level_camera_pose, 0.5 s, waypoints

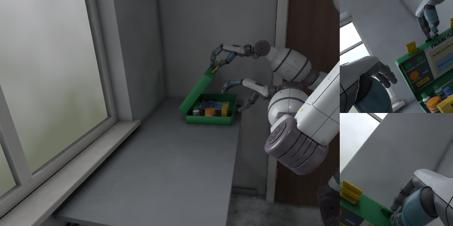R 227 274 1394, -69 69 23, -66 -72 21, 4, tips 21 47 153, 30 71 154, 5 71 155. L 264 396 1123, -67 65 37, 56 76 -31, 96, tips 22 1 153, 29 -116 155, 6 -116 155. Base. Camera 560, -3 36 93, 100 9 0
R557569598431569523434428521004t500500500i500500500m500500500 L566599531433565537556576469096t500500500i500500500m500500500 B500500500

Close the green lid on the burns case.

R562573597428565524438424520036t501480500i500516500m500514499
